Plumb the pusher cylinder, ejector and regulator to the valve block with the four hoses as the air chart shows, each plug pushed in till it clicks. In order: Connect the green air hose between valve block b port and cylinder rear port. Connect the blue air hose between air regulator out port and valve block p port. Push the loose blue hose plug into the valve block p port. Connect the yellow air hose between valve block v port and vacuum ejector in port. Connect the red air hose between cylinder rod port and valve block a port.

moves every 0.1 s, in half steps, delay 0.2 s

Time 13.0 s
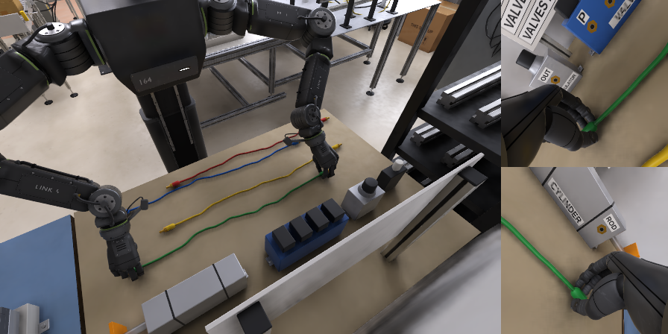C551 R415664299486598488550496413013t513526605i520552606m505550606r492534556l482533550e348577329 L550664375518598506451504587012t512474605i521450606m505450606r492466555l482467550e545584456

Rt501512497i499497498m500494498r500500499l500500499 Lt502477491i498511496m499510495r500500497
Rt502520493i499493497m499491496r500500497l501500498 Ll501499498
Rt503523491i498490496m499489495 Lt502479492i498512496r500500498
Rl501500498 Lm500510495r500500498l500500498
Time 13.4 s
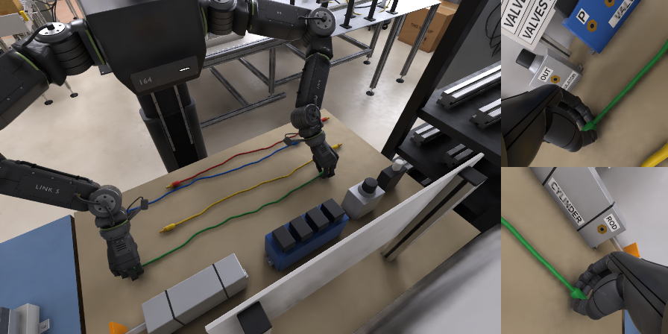C551 R415664299485598488550497413011t513526604i520550605m505549605r492534555l482533549e348577329 L550665375518598506451504587009t512472604i520450605m505450605r492466553l483467548e545584456

Rt502521492i498489496m500489495r500500498l501500498 Lr500500498l500500498
R497490501r500500498 L498490503
R499470502r500500498l500500498e485494505 L496472502r500500498l500500498
R501440503t502518493i499491497m499490495r500500498l500500498 L494440499t502482493i497510496m499509496r500500498
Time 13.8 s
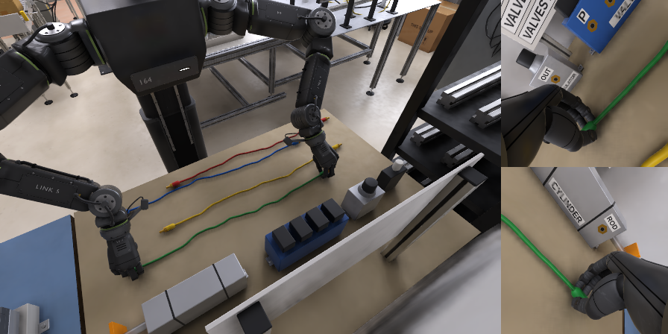C551 R415664299485598488550497413010t513527604i519550605m505549605r492533552l483533547e348577329 L550664375518598506451504587009t512472604i521451605m506450605r492466551l482467545e545584456

R505406507t501515495i499493498m499492496r500500498 L488406497t502485495i498508497m499507497r500499498l500499498
R514380513500494500500r500500498l500501498 L479378492500504500500i498508497
R524362519500488500500t501517494i498492497m499491496r500501498 L464362486500512500500t502483494i498509497m500508497r500499499e504454514
R534358525500472500500t502519493i498491496m499490495 L449358477502526501500t502481493i498511496m500509496l500499499e505450507
